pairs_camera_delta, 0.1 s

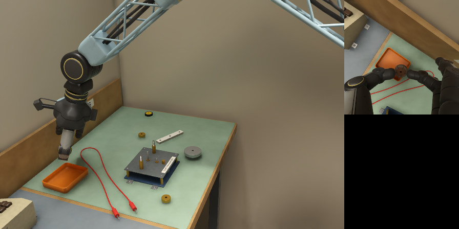R -315 103 984, -31 83 46, -13 -52 84, 26, tips 0 -27 158, 30 94 176, 0 22 160, -30 94 176. Camera 610, -2 -90 -43

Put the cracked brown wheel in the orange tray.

position x=-12 y=+24 z=+11 rotation rx=+1.0 ry=+5.4 rz=+4.0 grip=-14 thumb thumb_x=+0 thumb_y=+6 thumb_z=-3 index index_x=+0 index_y=+0 index_z=+0 middle middle_x=+0 middle_y=-11 middle_z=-5 ring ring_x=+0 ring_y=+0 ring_z=+0
